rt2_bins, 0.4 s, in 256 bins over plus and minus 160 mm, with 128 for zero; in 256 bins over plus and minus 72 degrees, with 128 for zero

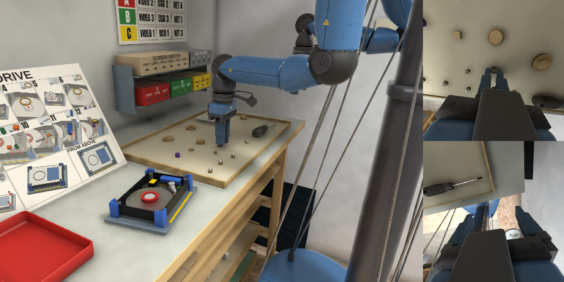R 220 -226 152, 0 0 -100, -6 -100 0, 94. L 359 124 32, 0 0 -100, -1 -100 0, 15. Base. Camera -31 899 360, 45 -82 -36, -87 -49 2

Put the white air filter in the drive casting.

0 128 128 128 128 128 128 0 129 140 163 128 128 129 235 128 128 128
